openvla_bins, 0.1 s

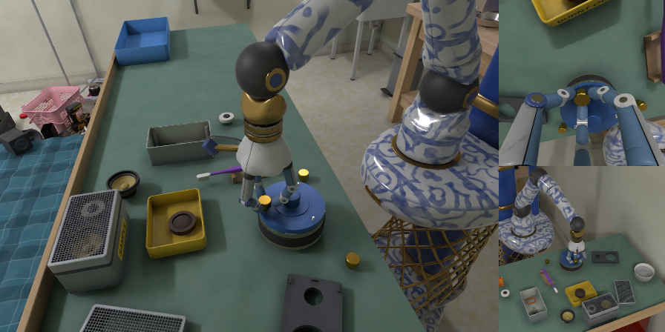R 29 62 606, 4 76 64, 63 -52 57, 23, tips 0 -20 146, 16 10 147, -17 10 146. Base. Camera 1413, -4 -76 -65

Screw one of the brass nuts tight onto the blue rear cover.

128 128 128 126 98 102 46 128 128 128 128 128 128 128 128 128 128 128 128
